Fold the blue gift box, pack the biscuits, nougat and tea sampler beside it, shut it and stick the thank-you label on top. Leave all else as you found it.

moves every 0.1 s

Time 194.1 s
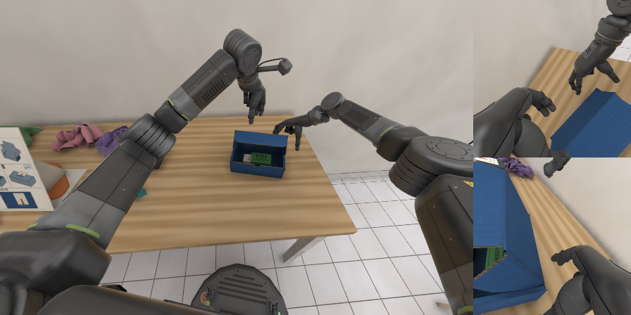C549 R551619377481596481429500571096t515488623i524605625m507606625r491541566l479539559e590559295 L517580371496598479462479410063t515492624i523414625m506414625r490459566l478461559e446563322 E510545

R490524499 L530498497485482509500e552464497
R496509499 L525502496486483508500e550469494
L517516490491489505500
L508527486496495502500
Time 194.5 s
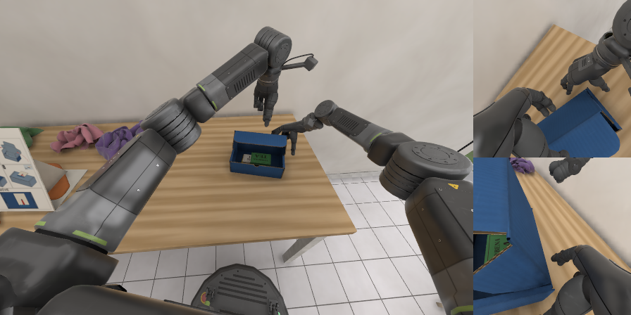C549 R549624378481597482430500571096t515488623i524605625m507606625r491541566l479539559e587563296 L526584368493592461483460410063t515492624i523414625m506414625r490459566l478461559e463553321 E510545

R498498499 L501522489
hold
L498500499501500500500
hold
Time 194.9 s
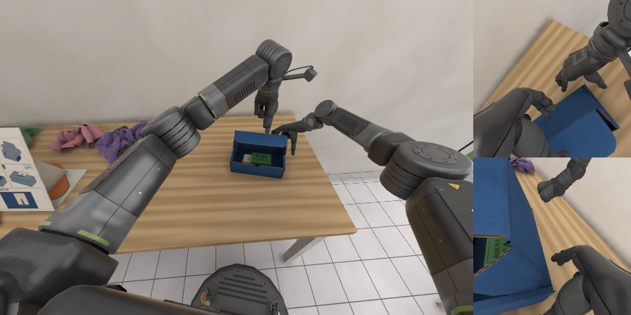C549 R549624378482597482430500571096t515488623i524605625m507606625r491541566l479539559e588563296 L527589366493592461483461410063t515492624i523414625m506414625r490459566l478461559e463558321 E510545

hold
hold
hold
R498498499 L498499499
hold
